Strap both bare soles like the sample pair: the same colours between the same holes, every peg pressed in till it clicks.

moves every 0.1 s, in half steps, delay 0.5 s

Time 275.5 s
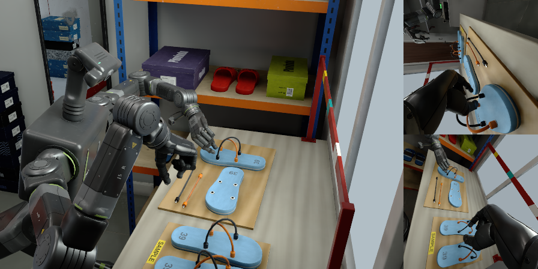C527 R488626446500600501572500570011t515529624i515565625m506544574r490540566l479539560e439638393 L514672565572567482522503598011t515472625i515435625m506456574r490460566l478461560e436645655

L502446500505500511500e530472484
L500464498503500508500
L498480500
hold
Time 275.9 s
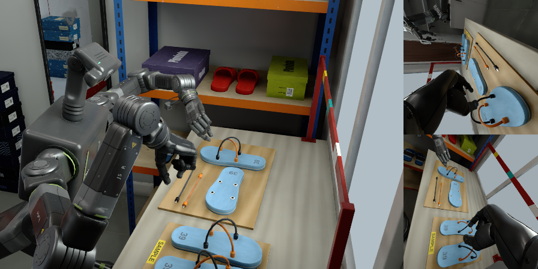C527 R488626446500600501572500570011t515529624i515565625m506544574r490540566l479539560e439638393 L510658566567573484521502598011t515472625i515435625m506456574r490460566l478461560e436642655

hold
hold
Lt500501500i500498500
Lt500509502i499488502
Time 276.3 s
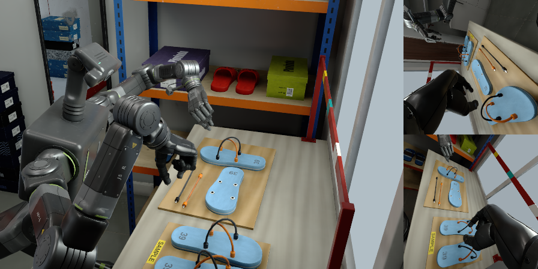C527 R488626446500600501572500570011t515529624i515565625m506544574r490540566l479539560e439638393 L510649566561578486521501598011t515472625i515435625m506456574r490460566l478461560e442636652

Lt500524502i499474502
Lt500534499i500467498
Lt500530497i501474496
hold
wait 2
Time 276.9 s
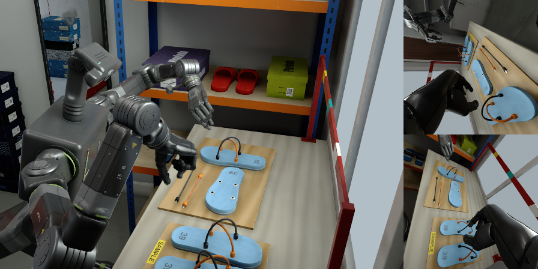C527 R488626446500600501572500570011t515529624i515565625m506544574r490540566l479539560e439638393 L510649566561578486521501598016t515474625i515431626m506456574r490460566l478461560e443636652

hold
hold
hold
hold
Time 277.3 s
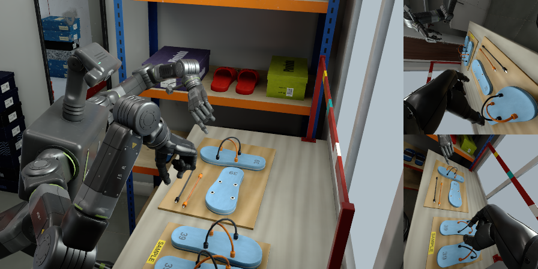C527 R488626446500600501572500570011t515529624i515565625m506544574r490540566l479539560e439638393 L510649566561578486521501598069t515510624i515396624m506456574r490460566l478461560e443636652

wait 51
L498498500502502500500t500497501i500503501
L497500496502504502500t500490501i500511501
L497500492501508506500t500485501i500516499
L496502485503514510500t500488499i500513495
L495502479504520515500t500491494i500511488
L493504473506526519500t500490487i501512485
L494506469507530521500t501489484i501511488
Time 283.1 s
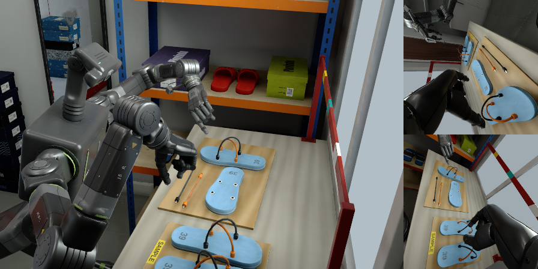C527 R488626446500600501572500570011t515529624i515565625m506544574r490540566l479539560e439638393 L510649566561578486522500598071t515511623i515395624m506456574r490460566l478461560e443636651

L494506467509530521500t501491488i501510495
L494506467512530520500t501489494
L494506469514530520500t501490498i501505500
L494506469514528520500t501490500i501505500
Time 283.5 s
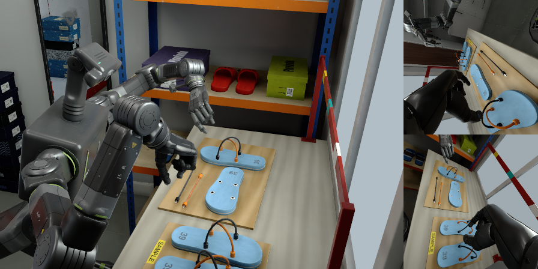C527 R488626446500600501572500570011t515529624i515565625m506544574r490540566l479539560e439638393 L509649563554582483531500595044t515495623i515415619m506456574r490460566l478461560e448635649

L494506469514528518500t499502500i500502499
L492508469514530518500t499502499i500504498m500500498r500500498l501500498e550482442
L492508469516530516500t500500499i500502500m500500501r500500501l501500500
L492506469518530516500t501497500i500501501m500500501r500500501
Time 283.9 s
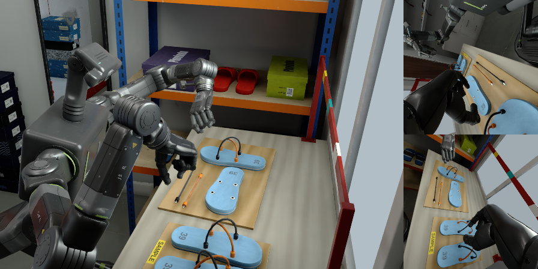C527 R488626446500600501572500570011t515529624i515565625m506544574r490540566l479539560e439638393 L508651556536591478550500586024t516481607i517429608m506456574r490460566l478461560e459633641

L492506469518530514500t501496500l500500501
L494506469518530514500t500499500i500502500
L494508469519530512500t500497499i500504498m500500498r500500498l500500498
L494510471521530513500t500501500i500501500m499500500r500500499l500501500
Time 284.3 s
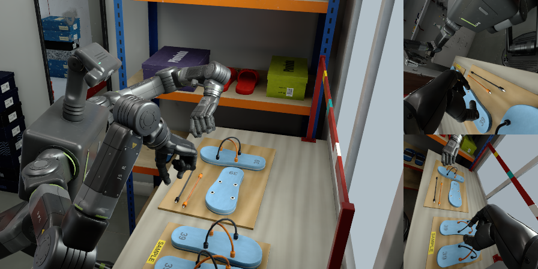C527 R488626446500600501572500570011t515529624i515565625m506544574r490540566l479539560e439638393 L506654550519596482567501574017t516477606i517433607m506456573r490460565l478461559e470631630

L493516477521530511500t501499501i500498501m500500501r500500501l500500501
L494520481521530509500m500500501r500500501l500500501
L494524485521528507500t500499500i500499500e520498436
L494526487521530507500e516494436
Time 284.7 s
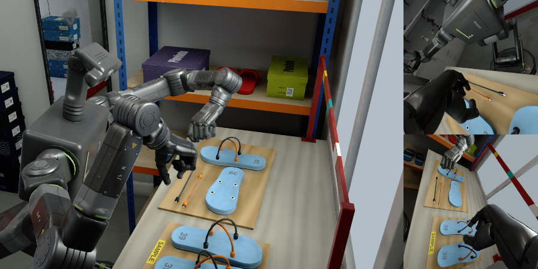C527 R488626446500600501572500570011t515529624i515565625m506544574r490540566l479539560e439638393 L504655544505599492582500558013t517473606i517435608m506456574r490460566l479461560e479628616

L495530489523530507500e508478437
L495530489524530505500e501456432
L495530491524530503500e493444429
L495528491522530503500e489450428
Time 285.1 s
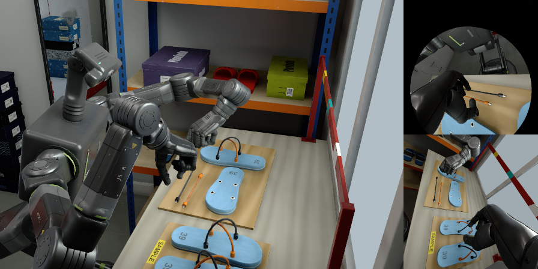C527 R488626446500600501572500570011t515529624i515565625m506544574r490540566l479539560e439638393 L503659539497600506592500539011t518472607i518435608m506457574r490460566l479461560e485628602

L495530491522530501500e488458422
L495530491522530499500e490470422
L495528491523530497500e485478424
L495530491523528497500e489492426
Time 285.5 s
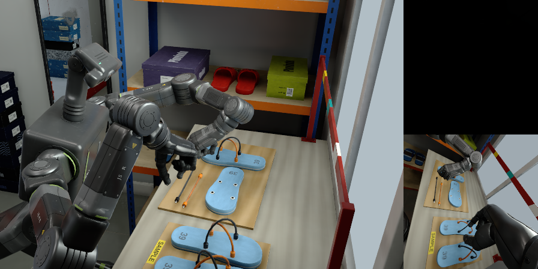C527 R488626446500600501572500570011t515529624i515565625m506544574r490540566l479539560e439638393 L503665537495597523598501519011t517472606i518435608m506457574r490460566l478461560e487624589

L495526491521526497500e488496438
L495522493519524496500e492506449
L494518497512518498500e495506463
L498512500508512497500
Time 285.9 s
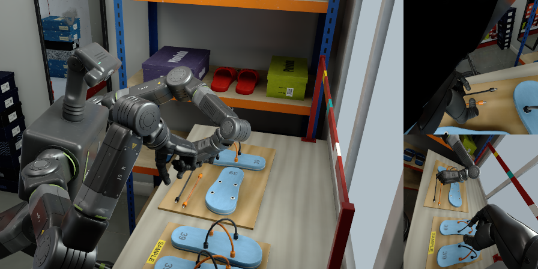C527 R488626446500600501572499570011t515529624i515565625m506544574r490540566l479539560e439638393 L502671535501592539600500497011t517472606i518435608m506457574r490460566l478461560e485614574

L500502500
hold
hold
hold
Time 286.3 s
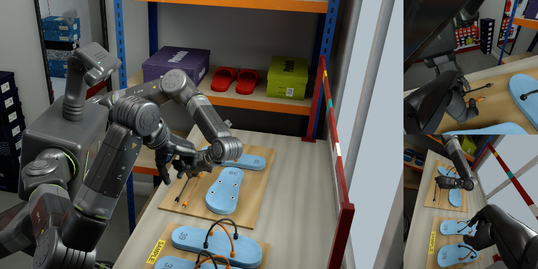C527 R488626446500600501572499570011t515529624i515565625m506544574r490540566l479539560e439638393 L502677533512585552598500478011t517472606i518435608m506457574r490460566l478461560e482613561

hold
L498498504
hold
L498498504
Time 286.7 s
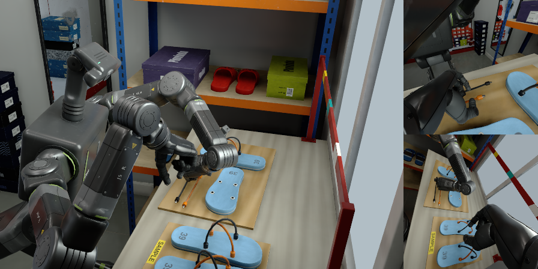C527 R488626446500600501572499570011t515529624i515565625m506544574r490540566l479539560e439638393 L502679533515582554596500473011t517472606i518435608m506457574r490460566l478461560e482613558

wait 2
L499504510501500504500
L502512518501500506500
L505522527501500506500
L506528531501502506500
L505530527503502506500
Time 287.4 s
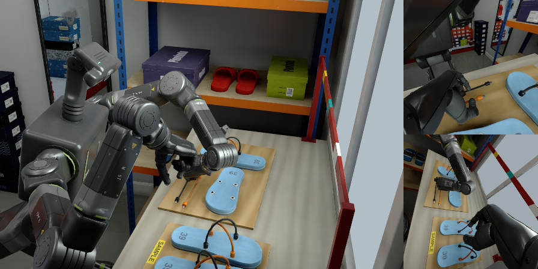C527 R488626446500600501572499570011t515529624i515565625m506544574r490540566l479539560e439638393 L502679533515583554596500473011t517472606i518435608m506457574r490460566l478461560e482613558

L502526516503500506500
L499518506501500506500e504516486
L498510502501500506500e498506482
L498504502e498502486
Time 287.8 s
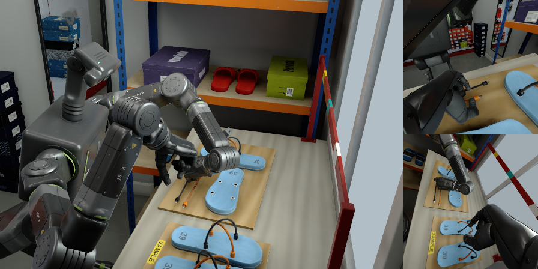C527 R488626446500600501572499570011t515529624i515565625m506544574r490540566l479539560e439638393 L503682537512582555596504473011t517472606i518435608m506457574r490460566l478461560e483615560

Le499502494
hold
Lt500498500i500503500
Lt500495500i500505500
